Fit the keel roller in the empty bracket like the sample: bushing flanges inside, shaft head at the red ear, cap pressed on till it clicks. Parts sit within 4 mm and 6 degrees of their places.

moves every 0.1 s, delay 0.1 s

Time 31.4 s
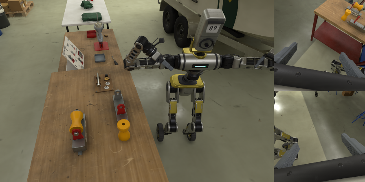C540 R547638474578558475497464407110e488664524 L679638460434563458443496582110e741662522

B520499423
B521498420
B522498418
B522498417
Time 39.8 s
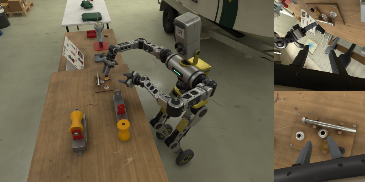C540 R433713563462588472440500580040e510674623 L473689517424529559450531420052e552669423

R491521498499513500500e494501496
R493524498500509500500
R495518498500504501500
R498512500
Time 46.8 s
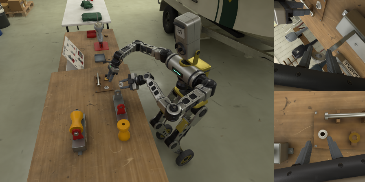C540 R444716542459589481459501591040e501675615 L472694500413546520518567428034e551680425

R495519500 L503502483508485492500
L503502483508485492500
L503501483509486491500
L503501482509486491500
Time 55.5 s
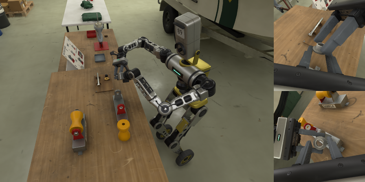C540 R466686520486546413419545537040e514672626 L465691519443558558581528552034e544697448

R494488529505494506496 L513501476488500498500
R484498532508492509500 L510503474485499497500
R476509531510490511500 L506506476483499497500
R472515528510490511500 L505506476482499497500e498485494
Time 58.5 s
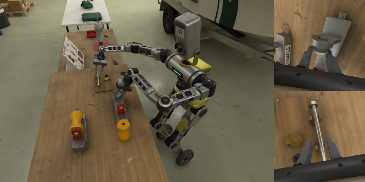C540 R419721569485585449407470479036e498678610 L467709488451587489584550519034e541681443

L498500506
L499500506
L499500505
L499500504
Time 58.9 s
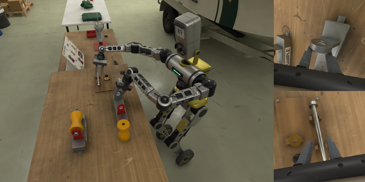C540 R419721569485585449407470479036e498678610 L467709490451587490585550519034e541681445

L499500504
L499500504501501501500
hold
hold
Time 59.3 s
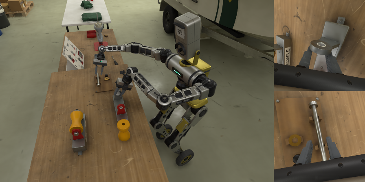C540 R419720569485585449407470479036e498678610 L466709491451587489585550519034e540681446

L500500500500500500500
hold
hold
hold
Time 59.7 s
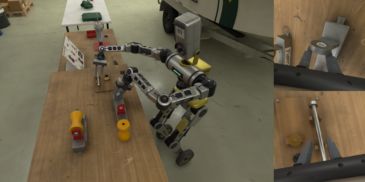C540 R419721569485585449407470479036e498678610 L466709491451587490584550519034e540681445

R498509494 L500500501500500500526
R496518489
R496521488
R497517490500501500500
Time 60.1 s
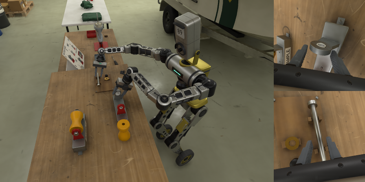C540 R418725566485585449407470479036e497680608 L466709491451587490584550519060e540681445

R498509494
hold
hold
R500500500500500500464
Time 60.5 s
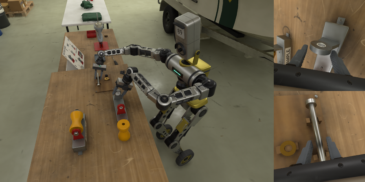C540 R417729564484585450407471479036e496681607 L466709491451587490584550519060e540681445

hold
hold
hold
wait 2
R501483499500500499500 L508487500502502500500
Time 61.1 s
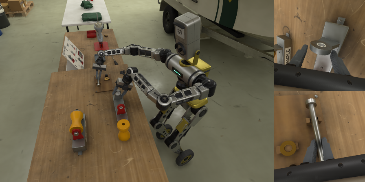C540 R417729564484585450407470479015e496681607 L466709491451587490584550519060e540681445

R503466497500500498500 L515473499505503501476
R509457484500500498500 L513465495509505503500
R516461470500500496500 L507466492512507503500
R521469460501500495500 L499471490514509503500
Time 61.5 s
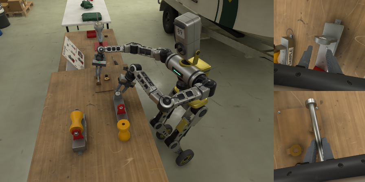C540 R420716560487586450406474479015e496678607 L471698490449586501584550519036e542679440

R523474456501499495500 L493477490515509503500
R524477455501499495500 L490480490516509503500
R525477455500500495500 L489480490516509504500
R525476455500500495500 L490479490515509504500
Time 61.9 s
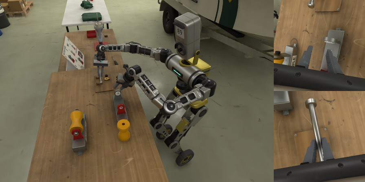C540 R429705541494588452404481478015e493675603 L468687485447580527585550519036e546680432

R525476455500500495500 L491479490515509504500
R524477455500500494500 L491478489516509504500
R524477455501499495500e490488474 L491479490516509504500
R524477455501499495500e490486473 L491481492515509504500e498504504
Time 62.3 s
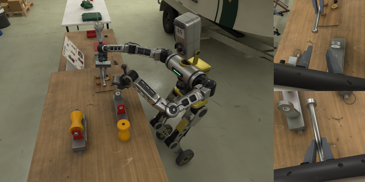C540 R440695521501588453403489478015e489672595 L464678481448568552585550519036e548681430

R525476456500500495500 L491486494514508504500
R524477456500500494500 L491498500511506502500
R523478458500500495500 L493506506507504501500
R518483467500500496500 L496507506503502501500
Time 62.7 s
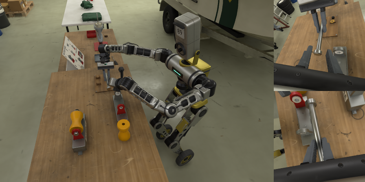C540 R450685502508589455403497478015e485666582 L460675480452555569585550519036e547683432

R512487478500500498500
R507493489
hold
hold
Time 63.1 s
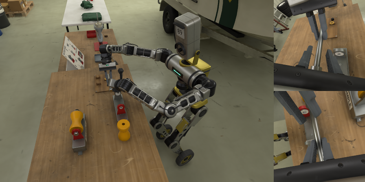C540 R455681493510589456402500478015e484663573 L459676480453553570585550519036e546684433

hold
L496505506
L492510511501500500500
L491512513
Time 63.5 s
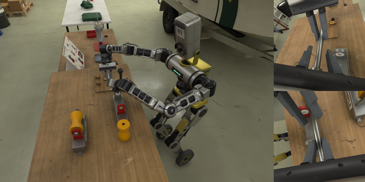C540 R455681493510589455402500478015e484663573 L458677482453553570584550519036e546684434

L493509510
L496505506
hold
hold
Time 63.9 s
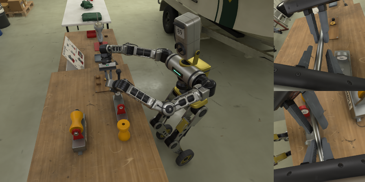C540 R455681494510589455402500478015e484663573 L456681486453553571585550519036e544685437

L501500499501500501464
hold
hold
R500499500499500499500
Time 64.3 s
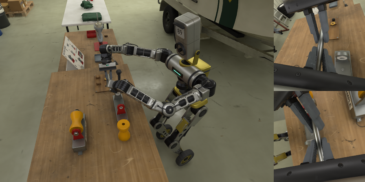C540 R455682493510589455403500478015e484663573 L456681485452552571584550520015e545686436

hold
hold
L500499501500500500500
hold
R500499500500500500525
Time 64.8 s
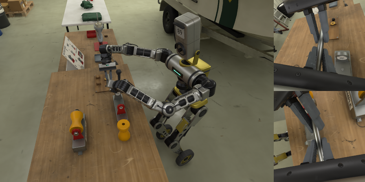C540 R455681493510589455403500477015e484663573 L456681485452552571584550520015e545686437

hold
hold
R500501500
R499493504499502500500
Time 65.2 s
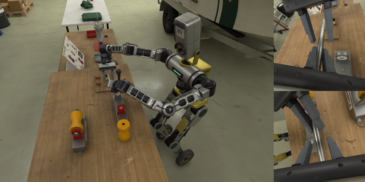C540 R454681493510589455403500477040e484663573 L456681486453552571584550520015e545686437

R498478511498505501500
R506470516496510503540 L503497492
R523476517493514504540 L506494479
R535487508492516504528 L510492467
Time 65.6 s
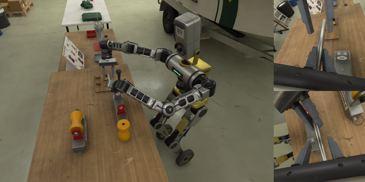C540 R455674497505587452401497485058e485661578 L456681485452552571584550520015e545686436

R537498493492517503500 L512491459
R534505478492517503500 L513489454500500500500
R531509469492517503500 L513489452
R528510463492517503500 L513489453
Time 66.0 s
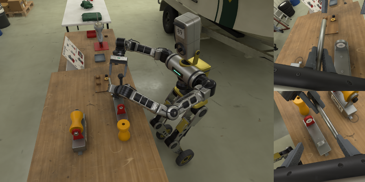C540 R470671495486581443401491511086e488662589 L461677468452552571584550520016e549684428

R526511458491516504500e494494473 L513490453
R525512455491516504500e494492463 L513490454499500500500
R524513455491517503500 L513489454
R522514456492518503500 L512489455
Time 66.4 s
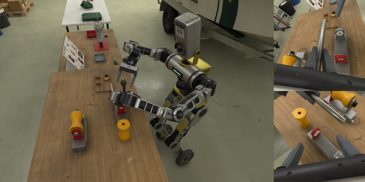C540 R481676477466572439408488536086e485660578 L466673447453553570584550519016e554679421

R520516457492517504500 L512490455
R519519458491517504500 L511492462
R518522459491517504500 L508494474
R515525460491517504500 L504496486
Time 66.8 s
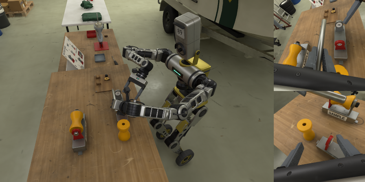C540 R490684458447562442421488560086e485660553 L471669429453553570584550519015e556671417

R513528461492517503500 L501498494
R512531462492518503500e527513444
R512533463492518504500e534508445
R507536467492516504500e535505453
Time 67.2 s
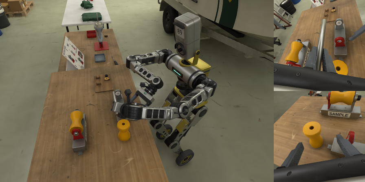C540 R495696441430552452440493580086e494665528 L472668425453553570584550519015e556668417

R499541474493514503500e531511464
R492540483495511502500
R491532491497507501500
R492520497
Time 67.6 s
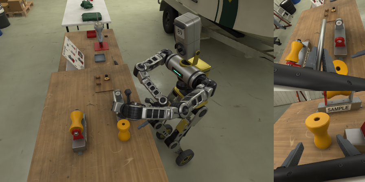C540 R496712429418543463458499591086e507671511 L472668425453553570584550519015e556668417

R496509500499501500500
L501499500
hold
hold
